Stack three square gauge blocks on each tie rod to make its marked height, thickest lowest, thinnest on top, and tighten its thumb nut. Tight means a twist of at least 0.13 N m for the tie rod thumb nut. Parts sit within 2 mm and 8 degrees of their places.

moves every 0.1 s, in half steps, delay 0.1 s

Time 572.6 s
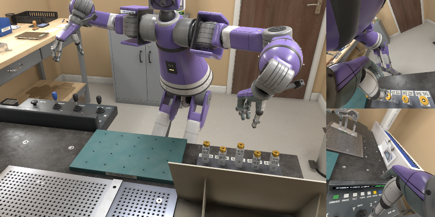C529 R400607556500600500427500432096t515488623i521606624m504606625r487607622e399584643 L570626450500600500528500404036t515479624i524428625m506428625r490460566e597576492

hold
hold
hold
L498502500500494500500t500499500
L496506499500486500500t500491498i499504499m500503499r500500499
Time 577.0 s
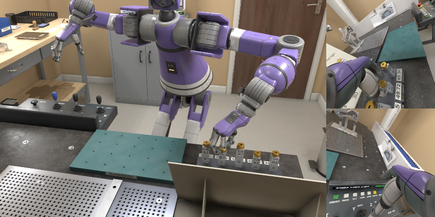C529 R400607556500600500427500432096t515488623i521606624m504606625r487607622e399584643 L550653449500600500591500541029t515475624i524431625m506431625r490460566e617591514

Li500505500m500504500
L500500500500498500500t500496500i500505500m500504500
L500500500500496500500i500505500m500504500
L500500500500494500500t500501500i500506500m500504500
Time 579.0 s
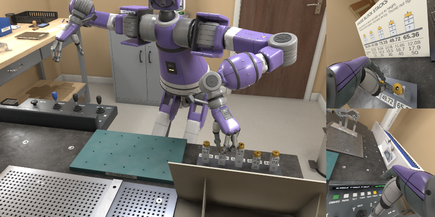C529 R400607556500600500427500432096t515488623i521606624m504606625r487607622e399584643 L550652449499600499446500584008t523466623i525444625m504442624r490458557e605584498

Lt495473488r500499499
hold
Lt493473487r500499500
hold
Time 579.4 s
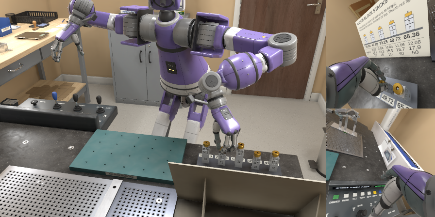C529 R400607556500600500427500432096t515488623i521606624m504606625r487607622e399584643 L550652449500600500446500584008t522466623i525444625m505441625r490457556e605584498

L500500500500500500500
Lt493473488m501515493
hold
hold
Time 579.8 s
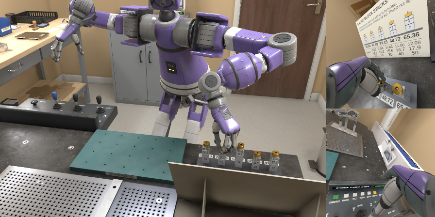C529 R400607556500600500427500432096t515488623i521606624m504606625r487607622e399584643 L550652449500600499446501584009t519467623i525445624m507440625r490457556e604584498

L502500502t497475489i496512495m499514492
Lt498488496i498505498m499507497
L503498503t501500500i500499500m499500500
Lt501501500i501499500m500499500
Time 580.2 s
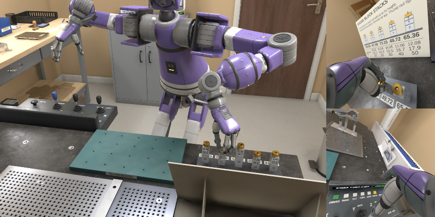C529 R400607556500600500427500432096t515488623i521606624m504606625r487607622e399584643 L550652449500600499446501584012t518468624i525444625m507439626r490457556e604584498

L503500503t501501500i500499500m500499500
Lt500501499i500499499m500498499
Lt499503499i500497499m500497499
Lt497510500i500487499m500491499r500502504
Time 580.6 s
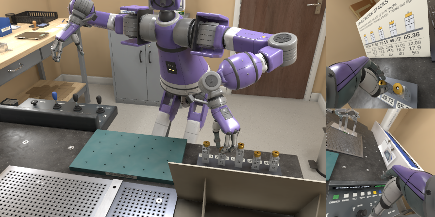C529 R400607556500600500427500432096t515488623i521606624m504606625r487607622e399584643 L550652449500600499446501584016t519470623i525441625m507436625r490457556e605584498

L500500500502500500500i500485500m500492500r500501505
L500500500t497506501i498488501r500501505
Lt498501501i498496501r500501506
Li499501501
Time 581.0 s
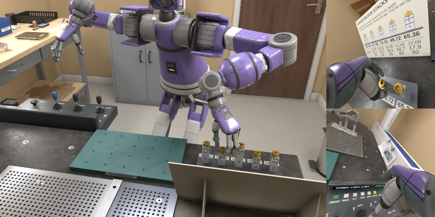C529 R400607556500600500427500432096t515488623i521606624m504606625r487607622e399584643 L550652449500600500446500584036t516479624i524427625m507429625r490459562e605584498

Lr500501504
L500500500500502500500
L500500500500506500500
L500500500500520500500
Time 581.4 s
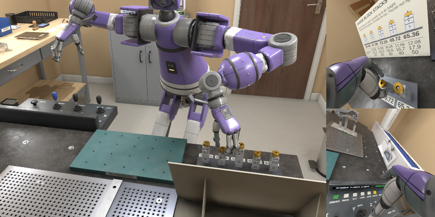C529 R400607556500600500427500432096t515488623i521606624m504606625r487607622e399584643 L550652449500600500447500585034t516478625i524428626m507428625r490460566e605584498

L500500502500538500500
L502500502500560500500
L502500502500580500500
L502500502500586500500
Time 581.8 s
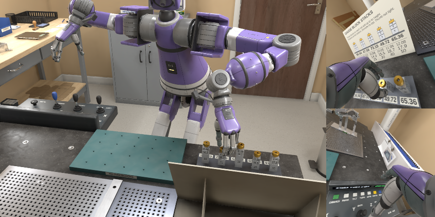C529 R400607556500600500427500432096t515488623i521606624m504606625r487607622e399584643 L550652449501600500489500599034t515478625i524428626m507428625r490460566e614588509

L502500502500582502500
L502502502498562502500
L502506500498530502500
L500512500500510500500
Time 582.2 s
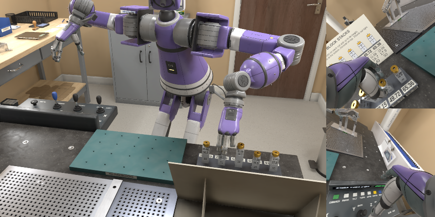C529 R400607556500600500427500432096t515488623i521606624m504606625r487607622e399584643 L551653450500600500533500594034t515478625i524428626m507428625r490460566e619591517

L500514500
L500514500
L500512500500500502500
hold
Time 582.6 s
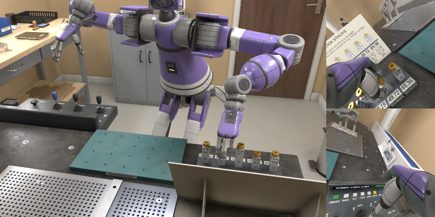C529 R400607556500600500427500432096t515488623i521606624m504606625r487607622e399584643 L551656450500600500534500594034t515478625i524428626m507428625r490460566e619591517

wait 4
L500502498t500496500i500505500m500504500
Lt500495500i500506500m500505500
L500500498t500495500i500506500
Lt499495500i500506500m500505500
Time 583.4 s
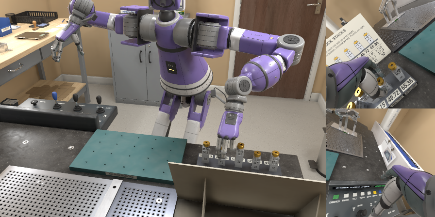C529 R400607556500600500427500432096t515488623i521606624m504606625r487607622e399584643 L551656449500600500534500594027t516474625i524433626m507432625r490460566e618591516

Lt499495500i500506500m500505500
Lt500495500i500501500m500505500
Lt500497499i499503499m500501500
Lt501493498i499505498m499502499r500500499
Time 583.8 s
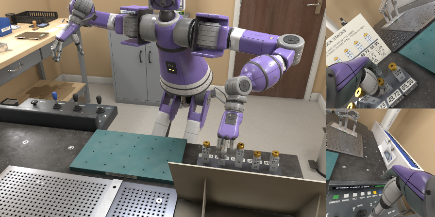C529 R400607556500600500427500432096t515488623i521606624m504606625r487607622e399584643 L551656449500600500534500594021t515472625i524435626m507435626r490460566e618591516

L500502500500494500500t501489497i499508498m499504498r500500497
L500502500500488500500t501488497m499505498
L500500500500484500500t501488497i499508498m500506498r500500497
L500500500500482500500r500500497
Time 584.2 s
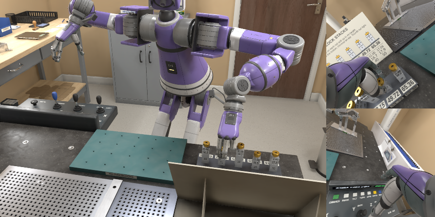C529 R400607556500600500427500432096t515488623i521606624m504606625r487607622e399584643 L551656449500600500527500596020t514471625i524437626m506435625r490460563e618591515

L500500500500482500500
L502500500500486500500r500500497
L502500500500492500500
Lt504488496i499506498r500499497
